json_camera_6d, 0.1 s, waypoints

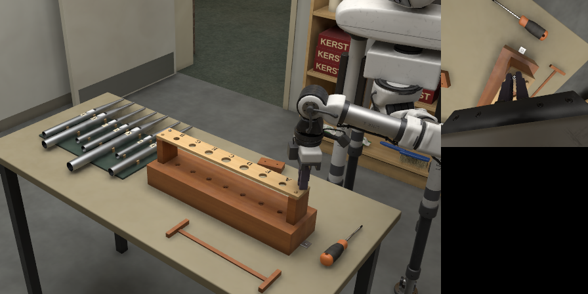R 205 90 1345, -2 86 51, 6 51 -86, 8. Base. Camera 933, 1 -86 -51
{"arm": {"position": [0.205, 0.090, 1.345], "rotation": [0.998, -0.011, 0.062, 0.060, 0.511, -0.857], "gripper": 0.008}, "base": [0.000, 0.000, 0.000]}

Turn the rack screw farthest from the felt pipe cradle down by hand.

{"arm": {"position": [0.205, 0.090, 1.345], "rotation": [0.998, -0.012, 0.059, 0.057, 0.514, -0.856], "gripper": 0.018}, "base": [0.000, 0.000, 0.000]}
